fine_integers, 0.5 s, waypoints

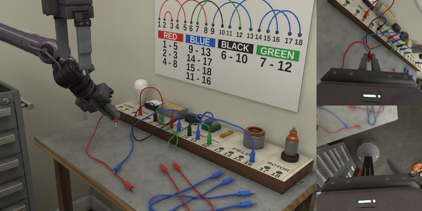R 303 -52 379, 0 0 -100, 0 -100 0, 110. L 523 276 105, 66 1 -75, 50 -76 42, 11. Base. Camera 106 -675 512, 49 80 -34, 85 -52 0
30283,-5154,37924,31411,-8,-29,11000,52276,27623,10513,25649,9623,9749,1131,0,0,0

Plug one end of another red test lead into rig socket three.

30315,-5221,37897,31407,-12,-16,11000,59915,38189,12513,26672,4315,16310,13,-2,1,0
